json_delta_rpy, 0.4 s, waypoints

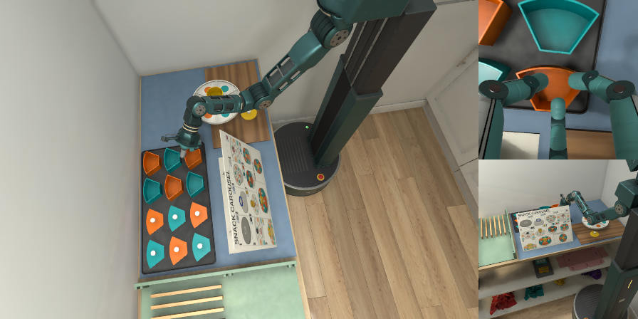R 659 174 93, 30 0 -95, -38 -92 -12, 27, tips 0 -22 152, 19 11 152, -19 11 153. Base. Camera 434 668 1117, 1 -37 -93, -99 14 -6

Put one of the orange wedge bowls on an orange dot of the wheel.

{"arm": {"position": {"x": 17.0, "y": 27.9, "z": -23.8}, "rotation": {"roll": -0.4, "pitch": -2.2, "yaw": 3.8}, "grip": 0.17, "thumb": {"thumb_x": 0.0, "thumb_y": 1.4, "thumb_z": -0.7}, "index": {"index_x": -0.6, "index_y": -0.8, "index_z": -0.2}, "middle": {"middle_x": 0.6, "middle_y": -0.8, "middle_z": -0.1}}}
